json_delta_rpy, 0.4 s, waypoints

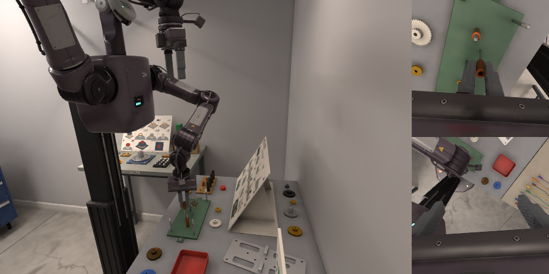R 333 -139 606, 0 1 -100, 59 -81 -1, 110. L 289 -53 92, -1 1 -100, -96 -26 0, 13. Base. Camera 579 -796 622, -23 93 -30, 97 22 -5

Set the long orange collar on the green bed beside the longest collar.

{"right": {"rotation": {"roll": -0.1, "pitch": 0.0, "yaw": 0.0}}, "left": {"position": {"x": 0.2, "y": -0.6, "z": -3.6}, "rotation": {"roll": -0.1, "pitch": 0.0, "yaw": 0.1}, "grip": 0.00}}
